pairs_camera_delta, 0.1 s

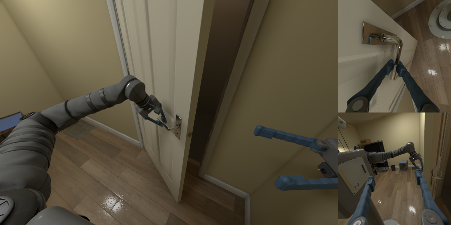R 231 90 274, -96 -9 25, 26 -57 78, 124. L -36 52 634, 43 58 69, -73 67 -11, 7. Camera 1440, 0 -79 -61

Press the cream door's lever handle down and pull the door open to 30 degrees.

R: position x=+0 y=+0 z=+0 | L: position x=-14 y=+4 z=-7 rotation rx=-0.5 ry=+0.1 rz=+0.7 grip=-6
